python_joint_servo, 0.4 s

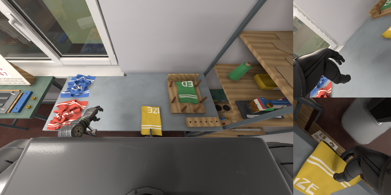R joints -13 15 -69 86 -49 -62 -89, 231 -29 -5, 97 0 -26, -26 0 -97, 45, tips 13 11 104, 20 67 105, 5 69 105, -8 34 55, -18 33 50. L joints -43 15 18 131 36 -43 -17, 310 298 162, 21 -3 -98, -97 14 -21, 40, tips 13 -13 104, 20 -66 105, 5 -66 105, -8 -34 55, -18 -33 50. Torso joints 850. Base. Head 0 62. Camera 114 1 761, 47 0 -88, 0 -100 0
right.servo_j([-0.227, 0.261, -1.204, 1.499, -0.862, -1.082, -1.554])
right.gripper.move(0.045)
right.move_thumb(0.013, 0.011, 0.104)
right.move_index(0.020, 0.067, 0.105)
right.move_middle(0.005, 0.069, 0.105)
right.move_ring(-0.008, 0.034, 0.055)
right.move_little(-0.018, 0.033, 0.050)
left.servo_j([-0.743, 0.258, 0.320, 2.281, 0.622, -0.756, -0.298])
left.gripper.move(0.040)
left.move_thumb(0.013, -0.013, 0.104)
left.move_index(0.020, -0.066, 0.105)
left.move_middle(0.005, -0.066, 0.105)
left.move_ring(-0.008, -0.034, 0.055)
left.move_little(-0.018, -0.033, 0.050)
torso.move(0.850)
base.move(0.000, 0.000, 0.000)
head.move(0.001, 1.081)

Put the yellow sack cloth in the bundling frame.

right.servo_j([-0.232, 0.266, -1.206, 1.515, -0.863, -1.090, -1.559])
right.gripper.move(0.031)
right.move_thumb(0.013, 0.017, 0.104)
right.move_index(0.020, 0.061, 0.105)
right.move_middle(0.005, 0.061, 0.105)
left.move_middle(0.006, -0.066, 0.105)
left.move_ring(-0.008, -0.034, 0.056)
left.move_little(-0.018, -0.033, 0.049)
